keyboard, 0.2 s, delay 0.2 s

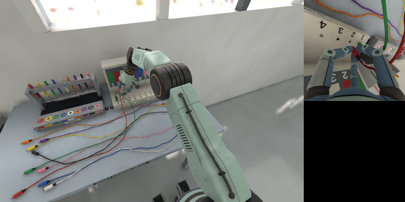R -185 534 570, -39 90 -17, -87 -43 -25, 10, tips 0 -14 145, 12 5 144, -11 6 145. Base. Camera 631, 0 73 69, 100 0 0

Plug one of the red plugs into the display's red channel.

> w1 x10
